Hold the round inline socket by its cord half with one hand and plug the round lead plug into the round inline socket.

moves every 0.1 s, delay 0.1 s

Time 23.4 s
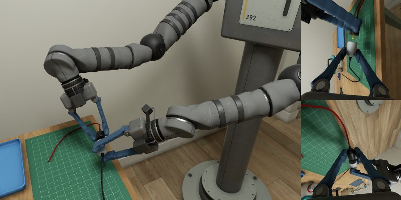C533 R460634402538590477591468525026e502584467 L461633382411546503546589504029e598583397

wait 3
R500499498499500501500
R500498497499500502500
R501498495499499502500
R501499495
R501500494
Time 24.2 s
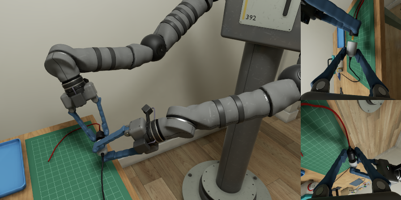C533 R460634401536590477592469526026e502584466 L461633382411546503546589504029e598583397

R501500494
R502499492
R503499490
R504499488
R504499487
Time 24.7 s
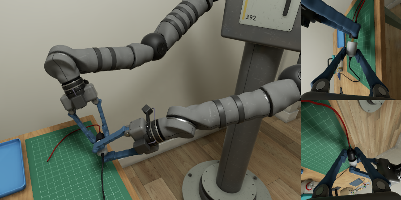C533 R460634398536590477592470526026e503582463 L462633381411546503546589504029e599583397

R504498486
R504498485
R505498484
R505497483
R504497486
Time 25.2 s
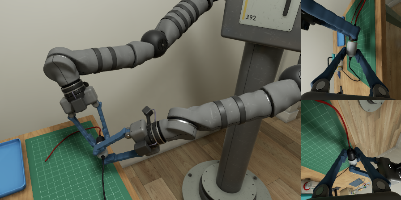C533 R461634394536591478592470526026e503577460 L462633380411546502546589505029e599583396

hold
R504498491498501500500
hold
hold
hold
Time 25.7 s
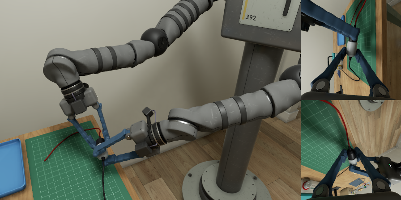C533 R461634393536591478592470526026e503577460 L462633378411546501546589505029e599583396

hold
R501498499
R500498506
R498499511
R498500513
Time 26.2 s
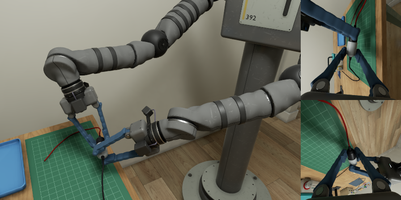C533 R461634395536591477592470525026e503580461 L462633381411546502546589504029e599583397

R498500511
R498500508
R499500505
hold
hold
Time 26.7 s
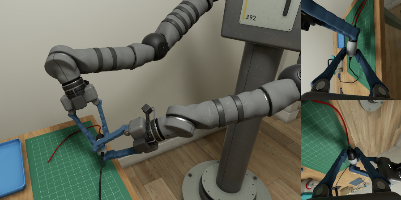C533 R460634398536590476592470525026e503582463 L461633383411546503546589504029e598583397

hold
hold
hold
L501500497500500500529
hold
hold
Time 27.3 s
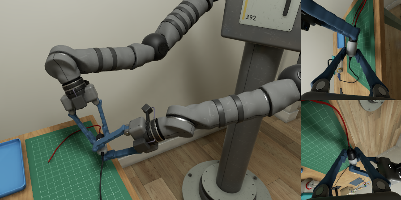C533 R460634398536590476592470526026e503583464 L461633383411546504546589504036e598583397

hold
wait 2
L501499500
L508496499
R499500500 L518490499500500499500
R496503499500500502500 L531482498498502497500
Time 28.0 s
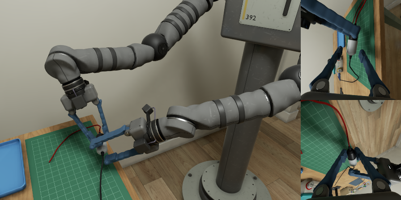C533 R460634398536590476592470526026e503583464 L462633382411546503546589504058e599583396

R492507498501501505500 L540475497497505495500
R485515495501502510500 L544470496495508492500
R480522493501503514500 L544468496494511489500e534471459
R479526492501504515500 L538470496493511489500
R481526494501504513500 L530476497494510490500
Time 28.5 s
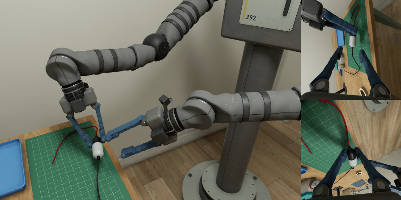C533 R456639397526594477595479524026e506583462 L478622381416554507554584495058e616576378

R486523496501503510500 L519486499
R491521497 L510493499
R495516499 L504498501500502498500
R498511499500500502500
R499506499
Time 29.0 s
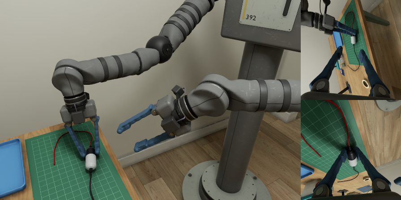C533 R451648395516596477597489521026e507584461 L484617380421560510559580488058e619571374

hold
hold
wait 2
R500500500500500500525
hold
hold
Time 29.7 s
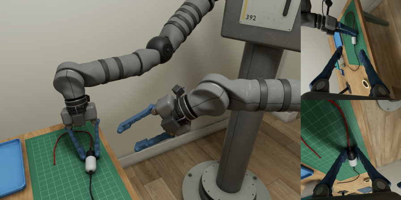C533 R451649395515596477597490521026e508584461 L484617380421560511559580488058e619571374

hold
hold
hold
R499496501500500500519
R498490503
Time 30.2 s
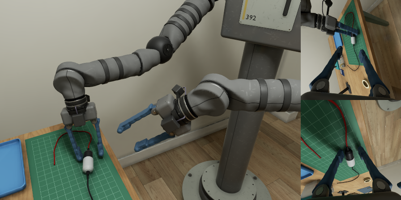C533 R451649395515596477597490521067e508584461 L484617380421560511559580488058e619571374

R497477505
R495461508
R495447508
R494437508e486491506
R496440507e483488507
